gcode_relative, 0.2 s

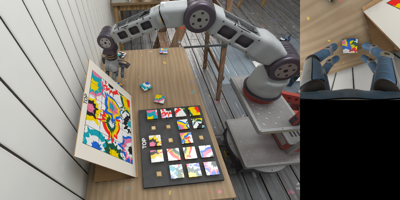R 1018 -147 62, 1 0 -100, 40 92 1, 60, tips 19 -38 146, 18 38 147, -18 38 147, -18 -38 146. Camera 896 555 746, -5 -62 -78, -100 9 -1

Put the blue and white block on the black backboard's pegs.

G91 G1 X-0.1 Y-0.3 Z-17.3 A0.0 B0.0 C0.0 S60.3
